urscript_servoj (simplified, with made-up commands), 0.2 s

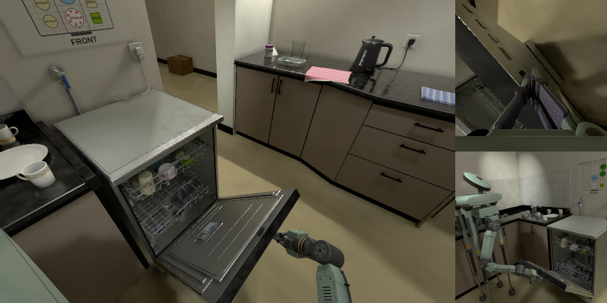R joints 86 32 -101 104 68 -64 -113, 692 89 553, 30 67 -68, -69 -33 -64, 0. Torso joints 602. Base. Head 32 39. Camera 229 45 1343, 66 41 -63, 52 -85 0
servoj([1.5082, 0.5593, -1.7617, 1.8096, 1.1807, -1.1118, -1.9696])
rq_move(255)
set_torso([0.602])
set_base([0.000, 0.000, 0.0000])
set_head([0.5501, 0.6790])

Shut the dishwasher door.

servoj([1.4136, 0.5326, -1.6934, 1.9000, 1.1061, -1.1126, -1.7959])
set_base([0.000, 0.000, -0.0004])
